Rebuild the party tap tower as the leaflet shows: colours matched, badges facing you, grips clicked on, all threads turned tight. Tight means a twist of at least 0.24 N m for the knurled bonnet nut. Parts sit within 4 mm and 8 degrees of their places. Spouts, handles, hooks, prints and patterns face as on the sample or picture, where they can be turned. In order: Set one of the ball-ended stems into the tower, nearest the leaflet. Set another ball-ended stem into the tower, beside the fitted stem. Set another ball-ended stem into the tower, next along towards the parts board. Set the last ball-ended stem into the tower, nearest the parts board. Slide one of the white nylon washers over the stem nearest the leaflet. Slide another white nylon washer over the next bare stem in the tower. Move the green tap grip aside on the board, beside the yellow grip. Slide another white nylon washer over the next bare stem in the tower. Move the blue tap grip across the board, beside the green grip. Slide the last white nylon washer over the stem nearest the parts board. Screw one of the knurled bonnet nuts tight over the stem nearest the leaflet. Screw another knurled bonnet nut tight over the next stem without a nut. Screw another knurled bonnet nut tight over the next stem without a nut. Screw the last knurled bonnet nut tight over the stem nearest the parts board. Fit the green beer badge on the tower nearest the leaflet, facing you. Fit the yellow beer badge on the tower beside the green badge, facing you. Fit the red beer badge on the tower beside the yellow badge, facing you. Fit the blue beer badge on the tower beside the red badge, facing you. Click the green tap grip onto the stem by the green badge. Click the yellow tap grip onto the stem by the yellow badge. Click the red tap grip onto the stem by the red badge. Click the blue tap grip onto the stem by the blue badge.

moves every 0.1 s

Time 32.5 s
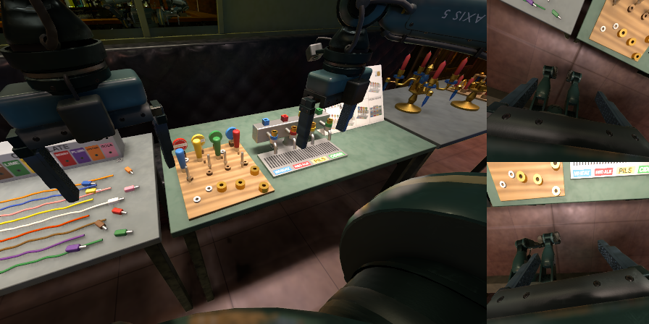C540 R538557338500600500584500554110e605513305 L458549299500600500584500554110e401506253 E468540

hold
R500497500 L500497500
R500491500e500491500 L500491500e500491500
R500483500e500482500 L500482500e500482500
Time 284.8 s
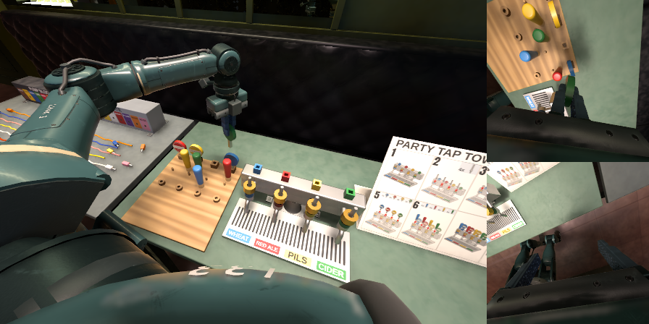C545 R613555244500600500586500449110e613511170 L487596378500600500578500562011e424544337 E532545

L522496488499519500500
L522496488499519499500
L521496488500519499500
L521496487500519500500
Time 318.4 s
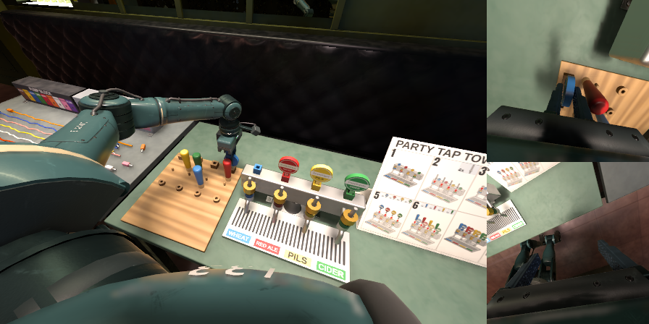C545 R613555244500600500586500449110e613511170 L487630382500600500468500405020e429557337 E532545

hold
hold
hold
hold
hold
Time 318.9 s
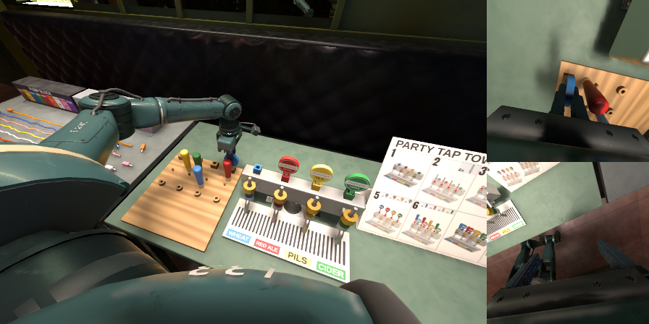C545 R613555244500600500586500449110e613511170 L487630382500600500468500405011e429557337 E532545

L500494500
L500485500
L500471500
L500459500500499500500
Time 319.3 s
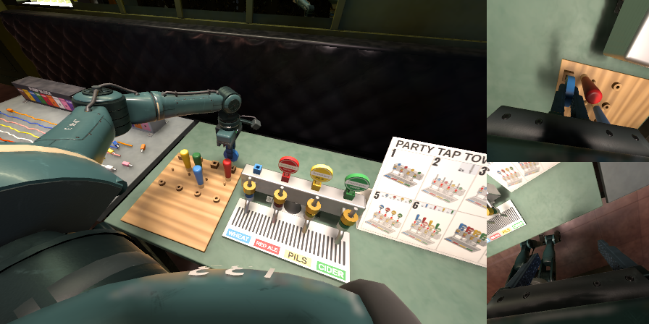C545 R613555244500600500586500449110e613511169 L487621382500600500469500405011e428554337 E532545

L501450500500496500500e494479501
L502450498500492500500e497479502
L504465496500487500500
L505482495500483500500
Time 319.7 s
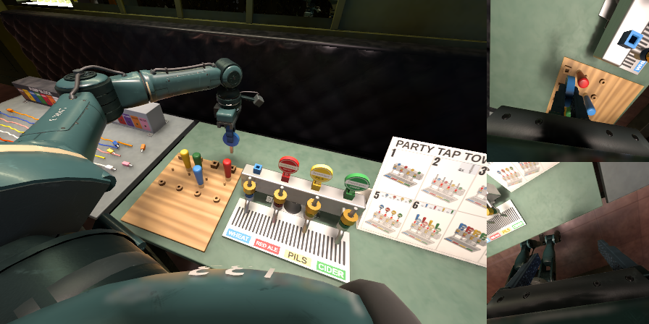C545 R613555244500600500586500449110e613511170 L488604381500600500483500402011e426547338 E532545

L505493494500481500500
L505495494500481500500
L505496494500481500500
L505496494500481499500
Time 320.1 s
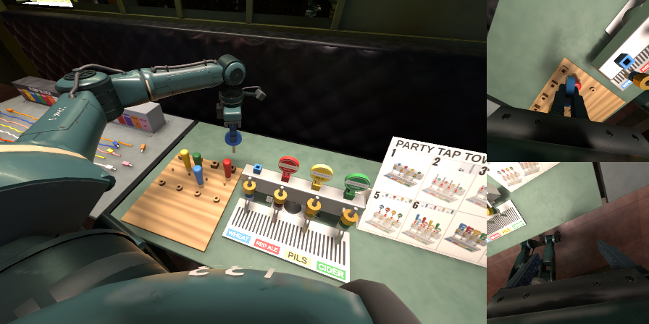C545 R613555244500600500586500449110e613511170 L490602378500600500511500401011e426547338 E532545

L505496494500481499500
L504496494499481500500
L505496494499481500500
L505496494500481500500e502497501
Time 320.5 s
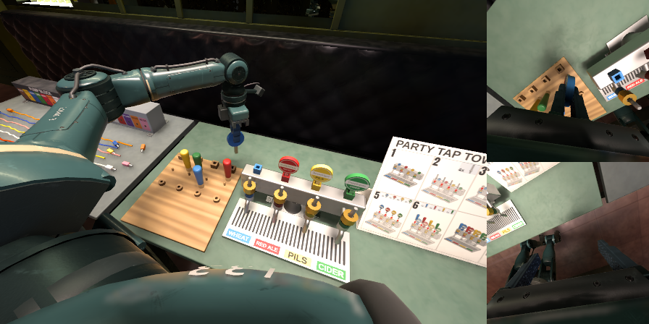C545 R613555244500600500586500449110e613511170 L492600376500600500538500408011e427547338 E532545

L505496494500481500500e502496501
L505495494500481500500e502497501
L505496494500481500500e502498501
L505496494500481500500
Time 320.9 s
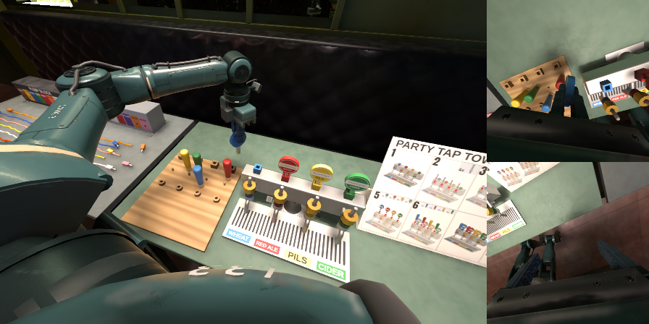C545 R613555244500600500586500449110e613511170 L494599373500600500562500422011e427545338 E532545

L505495494500480500500
L505495494500480500500
L504496494500481500500
L504496494500481500500
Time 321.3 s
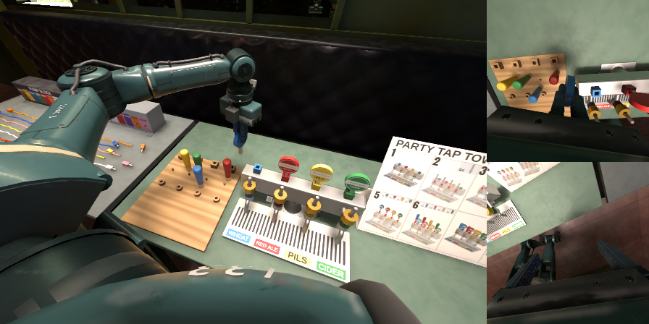C545 R613555244500600500586500449110e613511170 L496597371500600500582500443011e428545338 E532545

L505496494500481500500
L505496494500481500500
L505496494500481500500
L505496494500481500500
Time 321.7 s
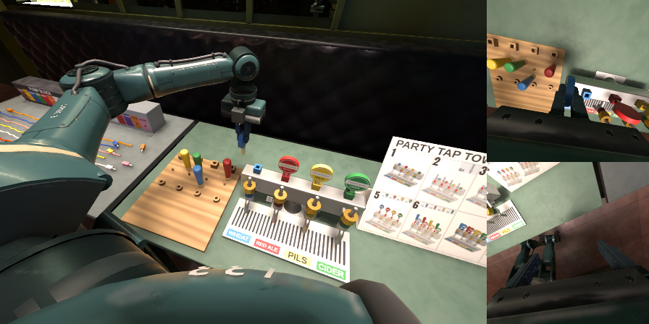C545 R613555244500600500586500449110e613511170 L498595368500600500595500468011e429545338 E532545

L505496493500481500500e502495501
L505495493500480500500
L505495494500480499500
L504496494500481499500
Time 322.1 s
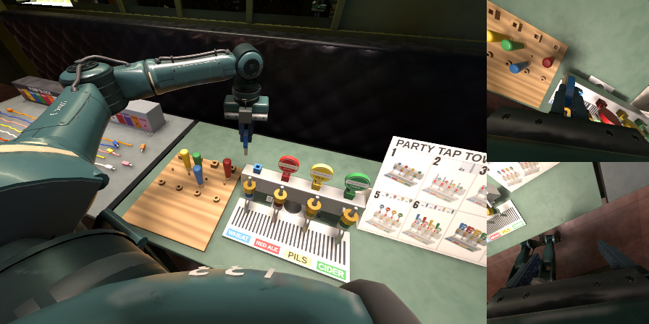C545 R613555244500600500586500449110e613511170 L500593365500600500600500496011e430543339 E532545

L504496494500481500500
L505496494500481500500
L506495494500481500500
L505496494500481500500
